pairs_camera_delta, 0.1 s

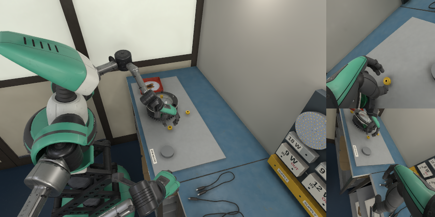R -4 290 650, 2 74 67, 50 -59 64, 30, tips 16 16 107, 16 78 107, 6 43 74, -10 40 66, -21 39 60. L 37 82 1029, 1 74 67, -97 19 -18, 36, tips 15 -21 125, 24 -72 125, 6 -72 125, -10 -40 66, -22 -40 60. Base. Camera 1605, -1 -74 -67

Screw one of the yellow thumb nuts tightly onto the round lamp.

R: position x=+0 y=+0 z=+0 grip=+1 thumb thumb_x=+0 thumb_y=-1 thumb_z=+1 index index_x=+0 index_y=+1 index_z=+0 middle middle_x=+0 middle_y=+0 middle_z=+0 little little_x=+0 little_y=+0 little_z=+0 | L: position x=+0 y=+5 z=+6 grip=+1 thumb thumb_x=+0 thumb_y=+0 thumb_z=+0 index index_x=+0 index_y=+0 index_z=+0 middle middle_x=+0 middle_y=-1 middle_z=+0 ring ring_x=+0 ring_y=+0 ring_z=+0 little little_x=+0 little_y=+0 little_z=+0 | base forward=+0 left=+0 turn_left=+0.0
